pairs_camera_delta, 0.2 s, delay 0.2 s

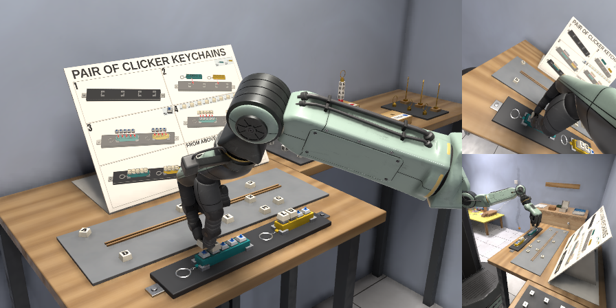R -43 127 805, 2 94 35, -54 -29 79, 1, tips 20 41 148, 21 70 150, 8 53 80, -14 50 72. Base. Camera 486, 0 -93 -38

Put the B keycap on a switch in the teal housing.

position x=+0 y=+4 z=+1 rotation rx=+0.1 ry=+0.5 rz=-1.2 grip=-1 thumb thumb_x=+0 thumb_y=+5 thumb_z=-1 index index_x=+1 index_y=-5 index_z=-2 middle middle_x=+0 middle_y=-1 middle_z=+0 ring ring_x=+0 ring_y=+0 ring_z=+1 | base forward=+0 left=+0 turn_left=+0.0
